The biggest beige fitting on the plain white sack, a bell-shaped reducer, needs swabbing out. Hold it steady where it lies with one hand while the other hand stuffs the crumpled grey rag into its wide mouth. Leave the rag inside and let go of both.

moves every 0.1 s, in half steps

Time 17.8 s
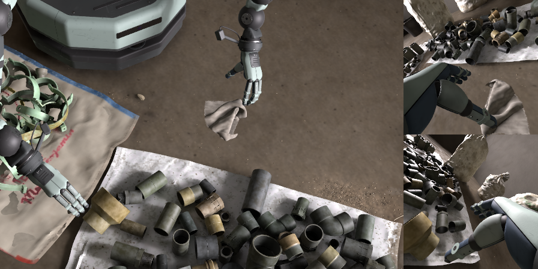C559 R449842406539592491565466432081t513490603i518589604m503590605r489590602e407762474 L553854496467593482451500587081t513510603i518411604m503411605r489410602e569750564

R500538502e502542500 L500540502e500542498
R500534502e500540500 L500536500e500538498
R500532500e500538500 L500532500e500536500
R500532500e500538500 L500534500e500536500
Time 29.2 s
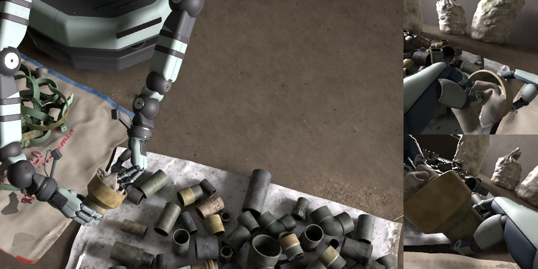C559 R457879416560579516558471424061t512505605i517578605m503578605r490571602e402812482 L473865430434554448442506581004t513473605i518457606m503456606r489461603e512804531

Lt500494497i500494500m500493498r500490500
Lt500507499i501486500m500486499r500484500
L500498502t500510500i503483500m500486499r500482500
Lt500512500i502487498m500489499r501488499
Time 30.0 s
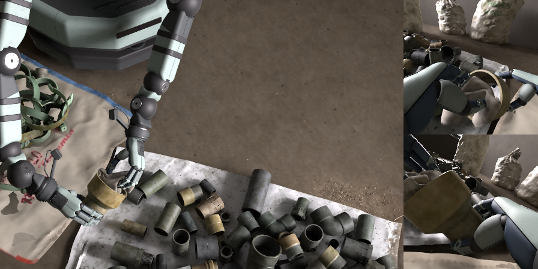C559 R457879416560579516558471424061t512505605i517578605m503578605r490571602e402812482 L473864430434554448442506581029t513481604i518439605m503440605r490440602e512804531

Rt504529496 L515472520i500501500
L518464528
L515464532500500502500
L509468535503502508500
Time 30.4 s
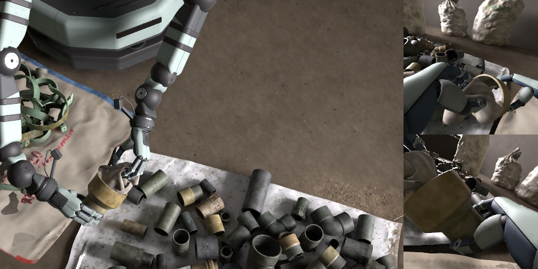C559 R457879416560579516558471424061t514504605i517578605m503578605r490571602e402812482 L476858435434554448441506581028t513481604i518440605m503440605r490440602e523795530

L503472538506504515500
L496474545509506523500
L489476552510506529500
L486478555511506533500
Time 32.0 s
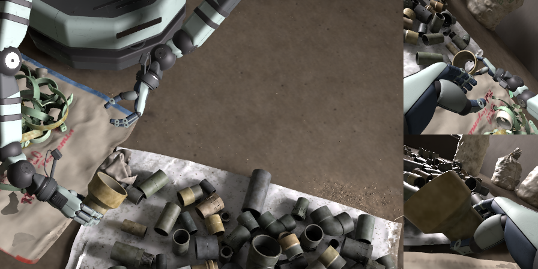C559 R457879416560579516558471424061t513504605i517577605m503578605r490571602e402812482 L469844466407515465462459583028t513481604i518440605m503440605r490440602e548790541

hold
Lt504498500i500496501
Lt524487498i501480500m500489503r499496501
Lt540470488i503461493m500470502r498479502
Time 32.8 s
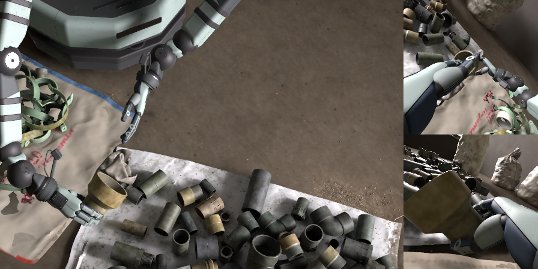C559 R457879416560579516558471424061t513504605i517577605m503578605r490571602e402812482 L469844466407515465462459583034t560430575i522386588m503381595r487394595e548790541

Lt494490492m500494494r499491491
Lt495496497i500498497m500497497r500496496
Lt499499500i499500500
Lt512515510i498507507m500505505r500501501
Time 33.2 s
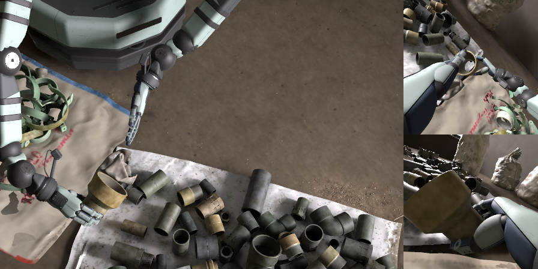C559 R457879416560579516558471424061t513504605i517577605m503578605r490571602e402812482 L469844466407515465462459583025t550414562i522381584m504371586r485378582e548790541

Lt515540526i497517514m500517513r501509509
Lt498565538i497525518m500530517r503519515
Lt462577533i497522512m500531513r503522515
Lt454561519i498513506m500520507r503520511
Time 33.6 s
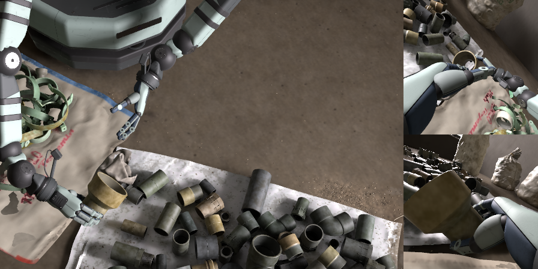C559 R457879416560579516558471424061t513504605i517577605m503578605r490571602e402812482 L469844466408515465462459583057t553473600i519406602m504400603r488395596e548790541

Lt461538503i499505502m500511502r502515506
hold
Lt491507498
Le505512505
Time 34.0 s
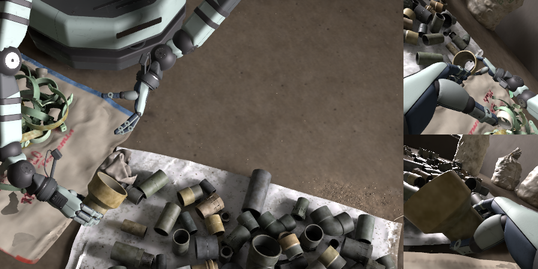C559 R457879416560579516558471424061t513504605i517577605m503578605r490571602e402812482 L469844466407515465462459583081t514510603i518411604m504410605r490410602e548790541

Le513536518
Le516554528
L500498500e515560532
Le508562531
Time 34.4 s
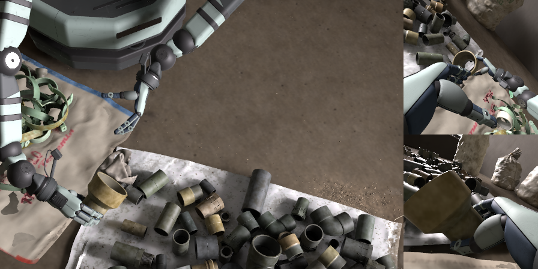C559 R457879416560579516558471424061t513504605i517577605m503578605r490571602e402812482 L469844466408515465462459583081t513510603i518411604m504410605r490410602e551800546

Le505560532
Le499560533
L502496500e492558531
Le488556530
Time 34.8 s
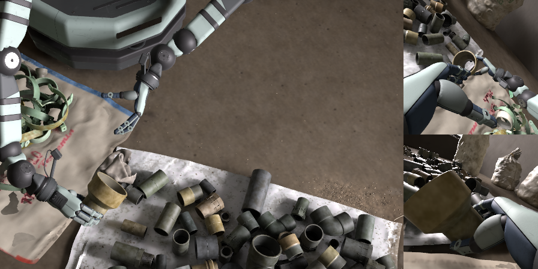C559 R457879416560579515558471424061t513504605i517577605m503578605r490571602e402812482 L469844466407516465462458583081t513510603i518411604m504410605r490410602e551813553

Le484556531
Le478556529
Le472556528
L500500500e473546522
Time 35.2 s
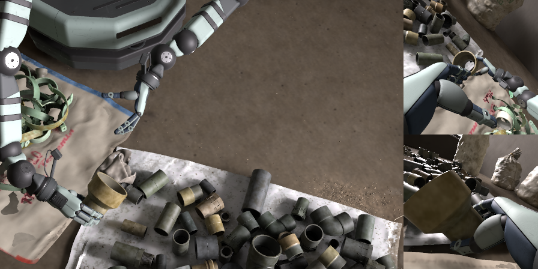C559 R457879416560579516558471424061t513504605i517577605m503578605r490571602e402812482 L469844466407516466462458583081t513510603i518411604m504410605r490410602e547824559

L501504496501498492500e481522509
L503508493502496484500
L505512491505494477500
L505518489506494473500
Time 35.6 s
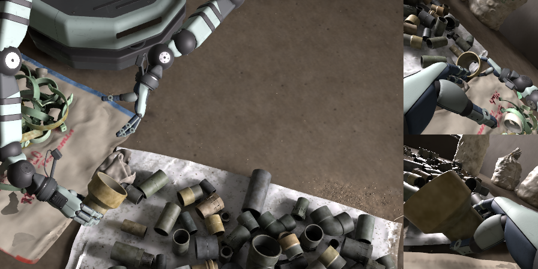C559 R457879416560579516558471424061t513504605i517577605m503578605r490571602e402812483 L469847465411526464456461581081t513510603i518411604m504410605r490410602e544826558

L502518488506494473500
L502520488506494473500
L502518488506494471500
L503520490508494471500
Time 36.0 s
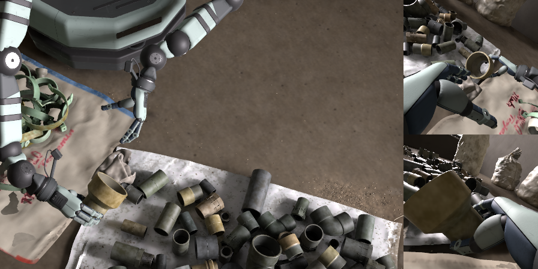C559 R457879416560579516558471424061t513504605i517577605m503578605r490571602e402812482 L470851462418543462446466577081t513510603i518411604m504410605r490410602e542822553

L502518488508494471500
L502520488506494471500
L502520488506494471500e470492474
L502520488508494471500e466494475
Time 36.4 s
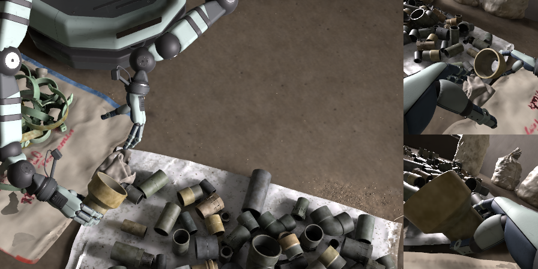C559 R457879416560579516558471424061t513504605i517577605m503578605r490571602e402812482 L472857459433564461435476573081t513510603i518411604m504410605r490410602e537819547

L502518488508494471500
L502518488506494471500
L500520488506494471500
L500520488506494473500
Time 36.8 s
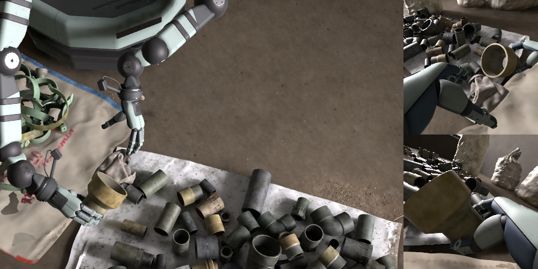C559 R457879416560579516558471424061t513504605i517577605m503578605r490571602e402812482 L473862457450578462428487569081t513510603i518411604m504410605r490410602e529817541

L500522488506494473500
L502524488506496473500
L501524490505496479500
L499524492502498488500
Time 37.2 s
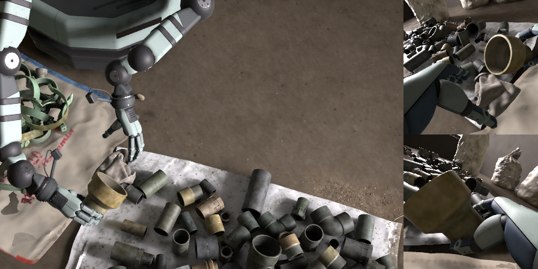C559 R457879416560579516558471424061t513504605i517577605m503578605r490571602e402812482 L473868454467588465425498566081t513510603i518411604m504410605r490410602e520814537

L499526494501498494500
L499530494501498496500
L497534494
L495536495
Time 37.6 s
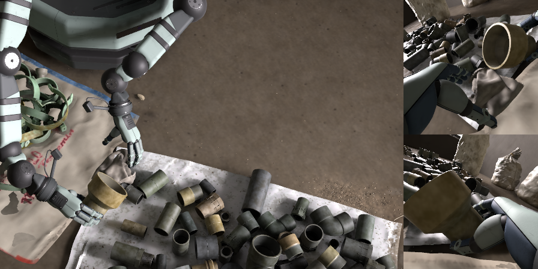C559 R457879416560579516558471424061t513504605i517577605m503578605r490571602e402812482 L473874453471589466424500565081t513510603i518411604m504410605r490410602e515814536

L495534495
Rt501528496m501489500 L497528494
L500514498
hold
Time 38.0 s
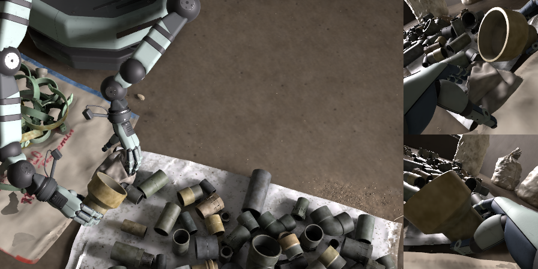C559 R457879416560579516558471424061t512505605i517577605m503578605r490571602e402812482 L473881451471589466424500565081t513510603i518411604m504410605r490410602e512815536

hold
hold
hold
L500502500
L500508500
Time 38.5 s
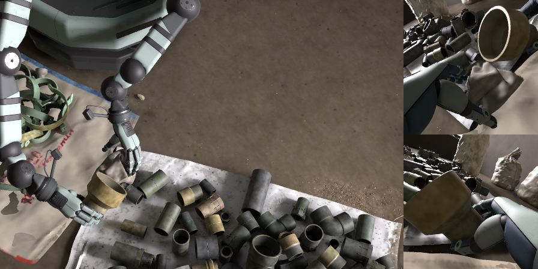C559 R457879416560579516558471424061t511505605i518577605m504578605r490571602e402812482 L473881451471589466424500565081t513510603i518411604m504410605r490410602e512815536

Rt504528496 L500510500
L500510500
L500510500
L498510502
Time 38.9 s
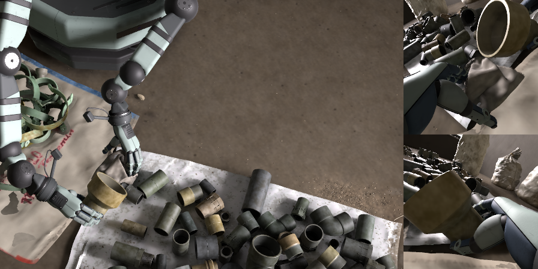C559 R457879416560579516558471424061t512505605i518577605m504578605r490571602e402812482 L473883451471589466424500565081t513510603i518411604m504410605r490410602e510816536

hold
L500496500
hold
Lr499501501
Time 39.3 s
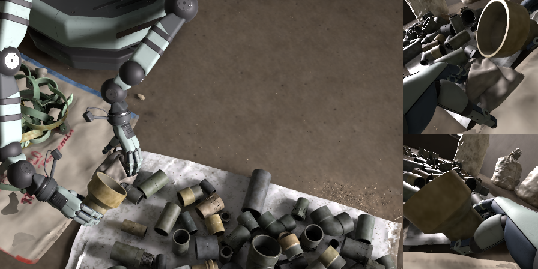C559 R457879416560579516558471424061t512505605i518577605m504578605r490571602e402812482 L473883451471589465424500565081t513510603i518411604m504410605r490410602e510816536

hold
hold
hold
Lt500498500i500507501m500504500r500503500
L500496502t500496501i500509501m500506500r500505500
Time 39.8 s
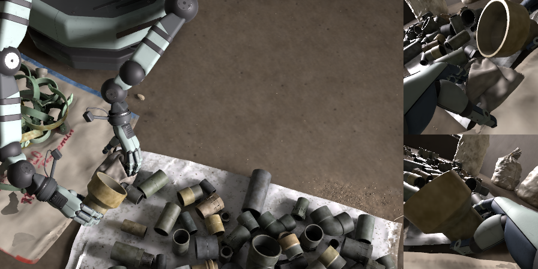C559 R457879416560579516558471424061t512505605i518577605m504578605r490571602e402812482 L473883451471589465424500565081t513509604i517415605m504412605r490411602e510816536

Lt500495501i500508501m500506500
Lt500493500i500506500m500506500r500504500
Lt500493500i500506500m500506500r500504500
Lt500494500i500505500m500506500r500505500
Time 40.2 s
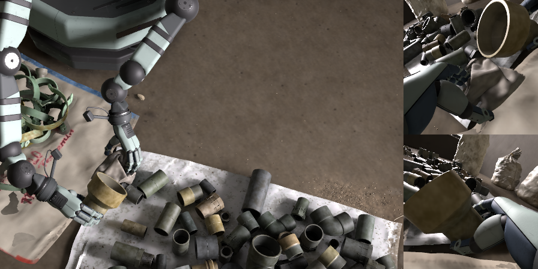C559 R457879416560579516558471424061t512505605i518577605m504578605r490571602e402812482 L473883452471589466424500565066t513501604i517424605m504420605r490417602e511816536

Lt500494500i500506500m500506500r500505500
Lt500494500i500506500m499505500r500505500
Lt500494500i500506500m499505500r500505500
Lt500494500i500505500m500505500r500505500
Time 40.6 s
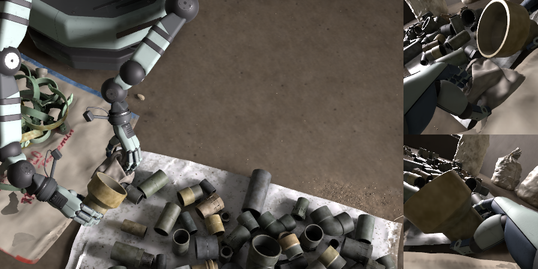C559 R457879416560579516558471424061t512505605i518577605m504578605r490571602e402812482 L473883452471589466424500565053t513494604i517431605m503427605r490423602e511816536

Lt500494500i500505500m500505500r500505500
Lt500495500i500505500m500505500r500505500
Lt500495500i500505500m500505500r500505500
Lt500496500i500505500m500505500r500505500
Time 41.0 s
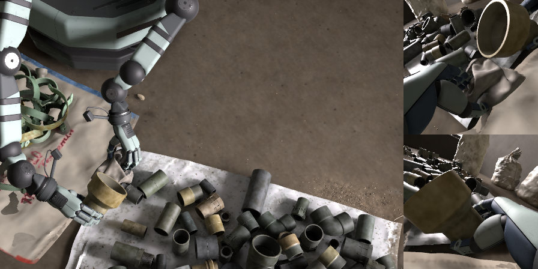C559 R457879416560579516558471424061t512505605i518577605m504578605r490571602e402812482 L473883452471589466424500565041t513488604i517436605m503433605r490429602e511816536

Lt500496500i500505500m500505500r500505500
Lt500496500i500505500m500505500r500505500
Lt500496500i500505500m500504500r500505500
Lt500496500i500505500m500504500r500505500
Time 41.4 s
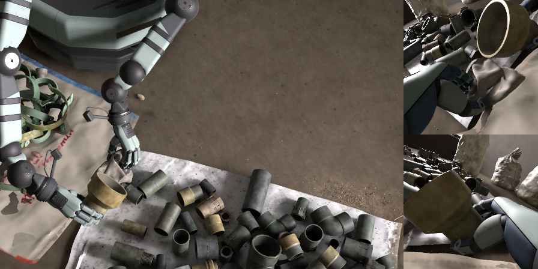C559 R457879416560579516558471424061t512505605i518577605m504578605r490571602e402812482 L473883452471589466424500565031t513484604i517443605m503438605r490435602e511816536

Lt500496500i500505500m500504500r500505500
Li500505500m500504500r500505500
Rt504528496m500489499 Lt500496500i500505500m500504500r500505500
Li500505500m500504500r500505500
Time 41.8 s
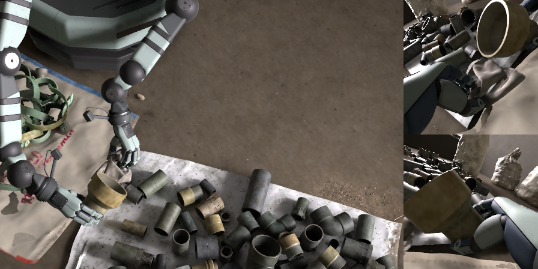C559 R457879416560579516558471424061t513505605i517578605m503578605r490571602e402812482 L473883452471589466424500565022t513480604i517448605m503443605r490441602e511816536

Lt500496500i500505500m500504500r500505500
Lt499496500i500505500m500504500r500505500
Lt499496500i500505500m500504500r500505500
Lt500496500i500506500m500504500r500505500
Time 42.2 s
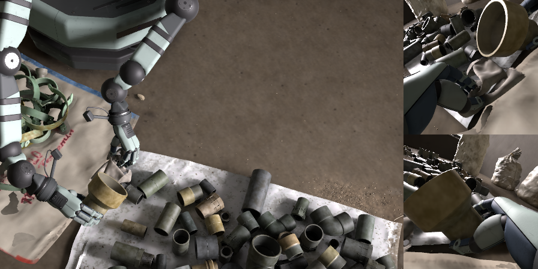C559 R457879416560579516558471424061t514504605i517578605m503578605r490571602e402812482 L473883452471589466424500565013t513476604i517454606m503448605r490447602e511816536

Lt500495500i500506499m500505500r500505500
Lt500495500i500507498m500505500r500506500
Lt500494500i500506498m500505500r500506500
Rt501528496 Lt500493500m500505500r500506500
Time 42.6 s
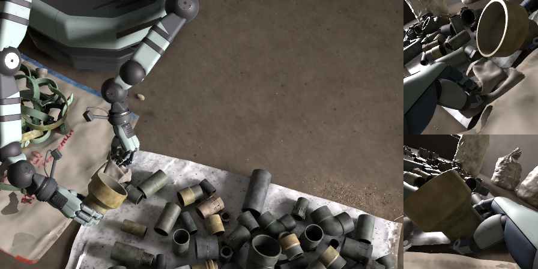C559 R457879416560579516558471424061t514504605i517578605m503578605r490571602e402812482 L473883452471589466424500565007t513475605i518458605m503453606r490453603e511816536

Lt500497499m500505500r500506499
L500496502m500506500r500506499
L512482510m500507499r500506499
L523466521t500494499i500502499m500505499
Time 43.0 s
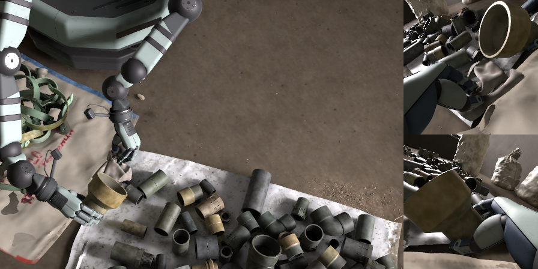C559 R457879416560579516558471424061t514504605i517577605m503578605r490571602e402812482 L474881453471589466424500565005t513476605i518459605m503458606r489460602e513816536

L534450527t501484496i499505498m501503498
L538442529498502500500t502473491i499511495m501505496
L540442523492506503500t503466485i498516492m501508494
L534446511487510506500
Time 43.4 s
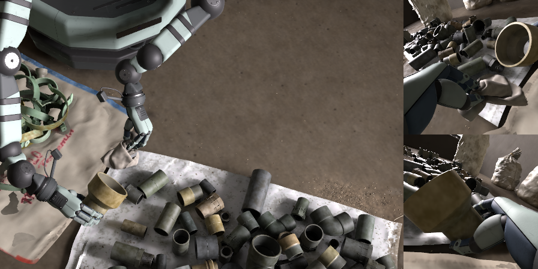C559 R457879416560579516558471424061t514504605i517577605m503578605r490571602e402812482 L482869458468587463426501567002t513472605i520459605m503456606r489461602e528815539

R502496502504500497500 L529452494481514507500t503468485m501511494
R504494501507500495500t500528496 L526454482475520510500i497517492
R507496503507500493500 L525454476473522512500e558460512
R507496503507500493500 L525454476471524512500i498518491
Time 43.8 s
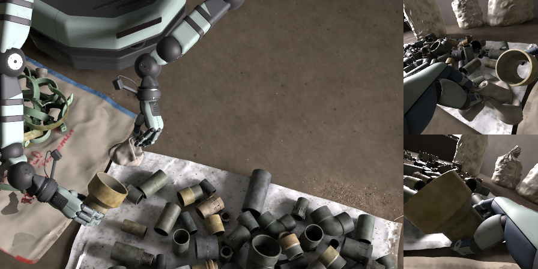C559 R459879416563576519557472423061t512504604i517577605m503578605r490571602e404815483 L487859454457577454435509576002t512472605i517458605m503457606r489461602e541807542

R507496503509500493500 L523456475471524512500i498518491
R504496501509500493500 L525456474471522512500
R504496501507500493500 L519462475475518510500
R505496503507500493500 L512470474481514507500
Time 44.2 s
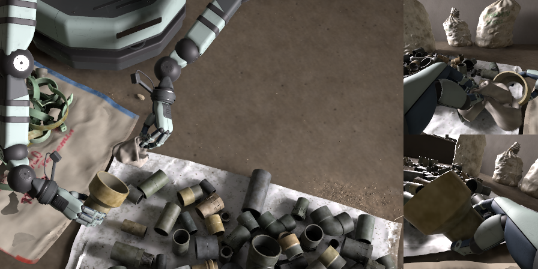C559 R460878416567571524556474421061t511504604i517577605m503578605r490571602e408818485 L491850448444564448447520582001t513472605i518458606m503457606r489461602e548801544

R507496503507500493500 L498482470489508506500
R505496503507500493500t504528496 L490492469
L489498481
hold
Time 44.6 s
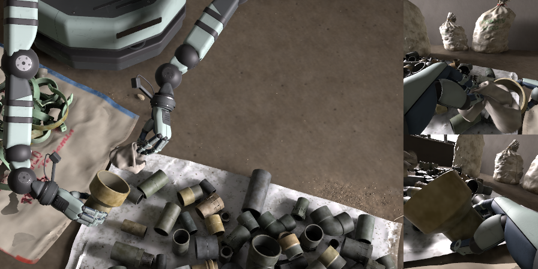C559 R461878417569567527555475420061t512504604i517577605m503578605r490571602e411819486 L489849443441562447448522583001t513472605i518458606m503457606r489461602e545801542

R500494500500500500500
hold
hold
R500496502
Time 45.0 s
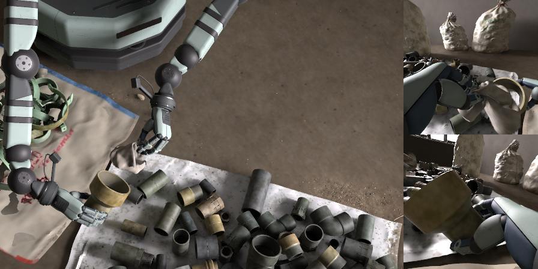C559 R461878417569567527555475420061t513504604i517577605m503578605r490571602e411819486 L489849443441562447448522583001t513472605i518458606m503457606r489461602e545801542

hold
hold
hold
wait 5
L502488484
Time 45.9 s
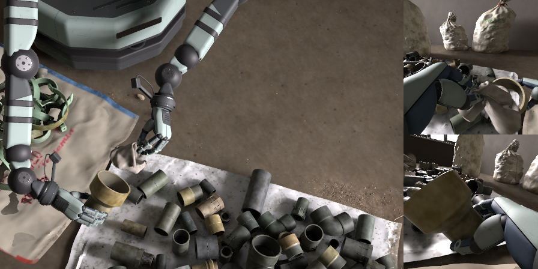C559 R461878417569567527555475420061t513504604i517577605m503578605r490571602e411819486 L489849443441562447448522583001t513472605i518458606m503457606r489461602e545801542

L501480467
L500474460
L498478460500500498500
L493488465
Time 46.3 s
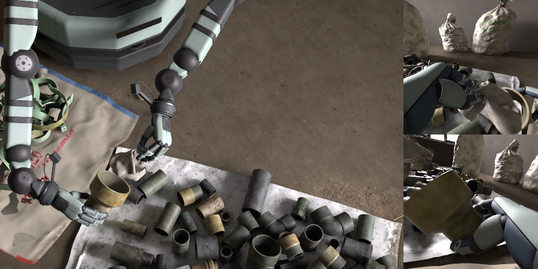C559 R461878417569567527555475420061t513504604i517577605m503578605r490571602e411819486 L490845436442562447448522583001t513472605i518458606m503457606r489461602e541799538

L488504473
L483518480
L482524484
L478524487
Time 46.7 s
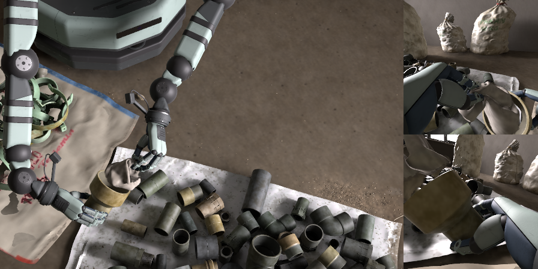C559 R461878417569567527555475420061t513504604i517577605m503578605r490571602e411819486 L486848430442562447448522583001t513472605i518458606m503457606r489461602e533801535

L477524491
R500496502 L475522493
L477522495
L477520495
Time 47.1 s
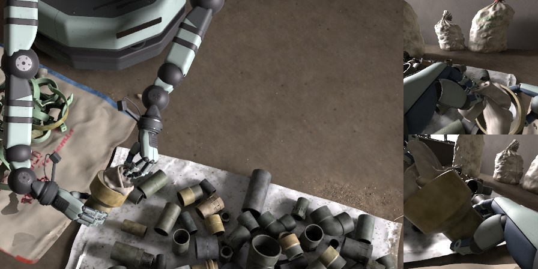C559 R461878417569567527555475420061t513504604i517577605m503578605r490571602e411819486 L481853429442562447448522583001t513472605i518458606m503457606r489461602e526805534

L473520498
L473518498
L475516497
L477514497
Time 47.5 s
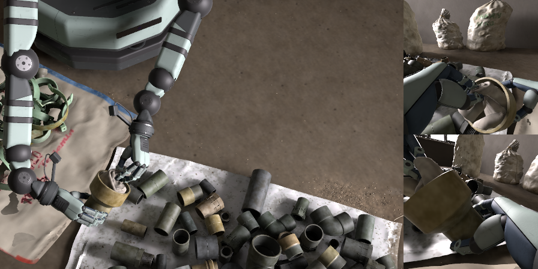C559 R461878417569567527555475420061t513504604i517577605m503578605r490571602e411819486 L476858428442562447448522583001t513472605i518458606m503457606r489461602e518808533

L477510497
L486506500
hold
hold
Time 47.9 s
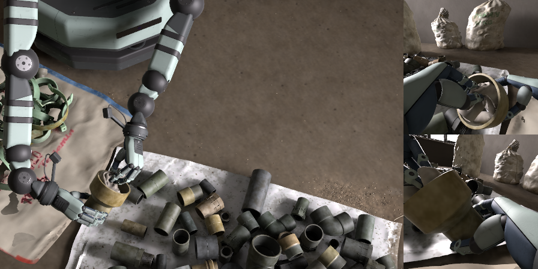C559 R461878417569567527555475420061t513504604i517577605m503578605r490571602e411819486 L473860427442562447448522583001t513472605i518458606m503457606r489461602e514809533

hold
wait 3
L502496502
hold
hold
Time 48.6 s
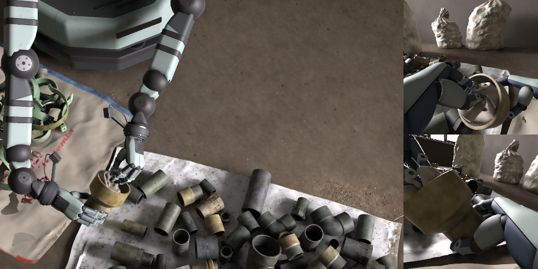C559 R461878417569567527555475420061t513504604i517577605m503578605r490571602e411819486 L473860427442562447448522583001t513472605i518458606m503457606r489461602e514809533

hold
Lt503471486i498516492m501509495r500499500
Lt502483493i499505497m501500498r499492501
Lt500502499i500489501m501487500r499481502
Lt500512500i500482501m501485500r500481501
Lt500514500i499482499m501483500r501488499
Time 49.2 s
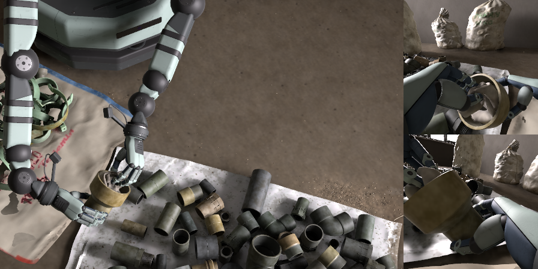C559 R461878417569567527555475420061t513504604i517577605m503578605r490571602e411819486 L473860427442562447448522583007t513471604i518452606m503450605r488449603e514809533

Lm501490500r501492499
Lt500504500i500496499m500496500
Lr500497500
L501492504
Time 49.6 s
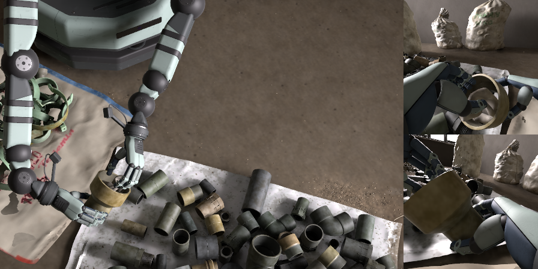C559 R461878417569567527555475420061t513504604i517577605m503578605r490571602e411819486 L473860427442562447448522583033t513483604i517437605m503438605r489439602e514809533

L506482511i500501500e531498504
L512472516
L515468520
L511468521501502504500
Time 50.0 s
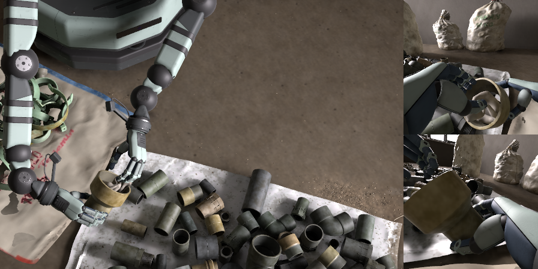C559 R461878417569567526555475420061t513504604i517577605m503578605r490571602e411819486 L475855430442562447448522583032t513483604i518438605m503438605r489438602e523807534

L507474523503502508500
L504480528504502512500
L499482536507502521500
L496486545512502529500
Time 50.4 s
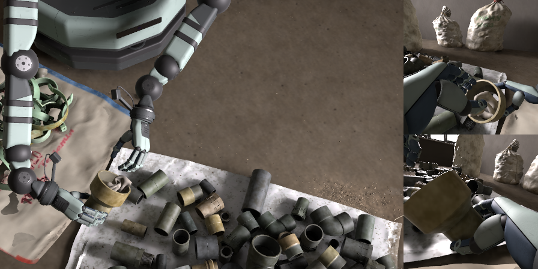C559 R461878417569567527555475420061t513504604i517577605m503578605r490571602e411819486 L476851435437559449448517584032t513483604i518438605m503438605r489438602e532805536

L493486549513504533500
L493484551513504533500
L493484551513504535500e541518533
L493484551513504535500e535520531
